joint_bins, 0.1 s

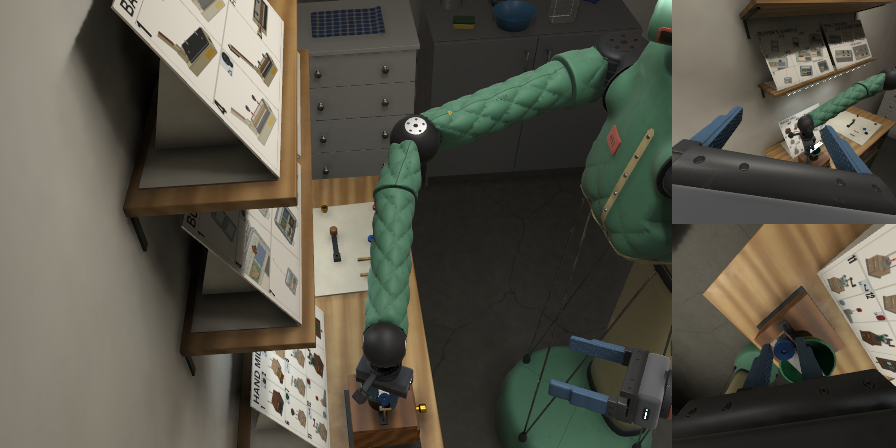R joints 85 -10 -103 66 91 -76 -163, 748 362 204, 0 0 -100, 87 -50 0, 33. L joints 1 54 54 123 104 -75 144, 528 610 683, 82 -55 -16, -57 -74 -35, 110. Torso joints 897. Base. Camera 862 1073 1495, -4 -70 -72, -99 10 -5

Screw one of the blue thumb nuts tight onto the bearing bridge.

128 128 128 128 128 128 128 1 128 128 128 128 128 128 128 255 128 128 128 128
